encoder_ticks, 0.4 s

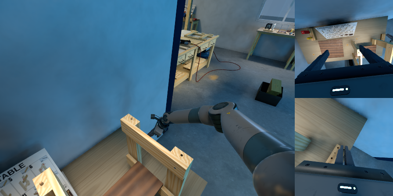R joints 66 31 -111 55 118 -25 134, 746 -236 92, 31 39 -87, 79 -62 1, 6. L joints 134 63 -101 107 118 -111 -102, 470 400 724, 0 0 -100, 51 -86 0, 128. Torso joints 904. Base. Head -18 37. Camera 139 -26 923, 75 -24 -61, -31 -95 0
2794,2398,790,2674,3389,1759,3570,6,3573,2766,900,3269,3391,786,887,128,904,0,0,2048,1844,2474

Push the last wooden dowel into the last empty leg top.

2878,2495,782,2861,3354,1681,3511,0,3574,2766,900,3269,3391,786,887,128,904,0,0,2048,1846,2475
